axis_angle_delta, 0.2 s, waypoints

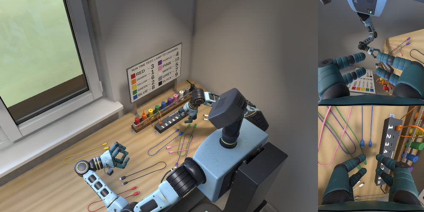R 456 -170 130, 30 7 -95, 94 11 31, 21, tips 19 -19 131, 19 19 131, -19 19 131, -19 -19 131. L 385 276 258, -28 -96 1, -17 4 -98, 19, tips 19 18 109, 19 -18 109, -19 -18 109, -19 18 109. Base. Camera -286 624 1294, 56 -44 -70, -64 -77 -2

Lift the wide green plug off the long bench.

right position: -2.1 -4.5 -1.2; rotation: -0.12 0.66 0.74 22.4; gripper: 2.1; index: 0.0 0.0 0.0
left position: 0.0 0.0 0.0; gripper: 2.0; thumb: 0.0 0.0 0.0; index: 0.0 0.0 0.0; middle: 0.0 0.0 0.0; ring: 0.0 -0.1 0.0
base: 0.0 0.0 0.0
